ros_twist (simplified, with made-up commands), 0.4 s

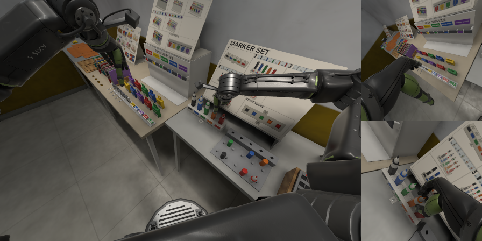R 491 -284 110, 0 0 -100, 86 -51 0, 27, tips 15 26 124, 24 68 125, 6 68 125, -10 40 62, -21 39 57. L 555 98 301, 0 0 -100, -100 0 0, 96, tips 15 12 123, 21 -106 124, 4 -106 125, -13 -107 122, -28 -104 102. Base. Camera 99 -18 524, 64 -14 -75, -21 -98 0

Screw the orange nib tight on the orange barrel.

right_twist: {linear: {x: -0.002, y: -0.002, z: -0.002}, angular: {x: -0.01, y: 0.02, z: 1.72}}
right_gripper: {position: 0.027}
right_thumb: {thumb_x: 0.000, thumb_y: 0.000, thumb_z: 0.000}
right_index: {index_x: 0.000, index_y: 0.000, index_z: 0.000}
right_middle: {middle_x: 0.003, middle_y: -0.001, middle_z: 0.000}
right_ring: {ring_x: 0.000, ring_y: 0.000, ring_z: 0.006}
right_little: {little_x: -0.001, little_y: 0.000, little_z: 0.004}
left_twist: {linear: {x: 0.000, y: -0.001, z: 0.000}, angular: {x: 0.00, y: 0.00, z: 0.00}}
left_gripper: {position: 0.096}
left_thumb: {thumb_x: 0.000, thumb_y: 0.000, thumb_z: 0.000}
left_index: {index_x: 0.000, index_y: 0.000, index_z: 0.000}
left_middle: {middle_x: 0.000, middle_y: 0.000, middle_z: 0.000}
left_ring: {ring_x: 0.000, ring_y: 0.000, ring_z: 0.000}
left_little: {little_x: 0.000, little_y: 0.000, little_z: 0.000}
cmd_vel: {linear: {x: 0.000, y: 0.000}, angular: {z: 0.000}}
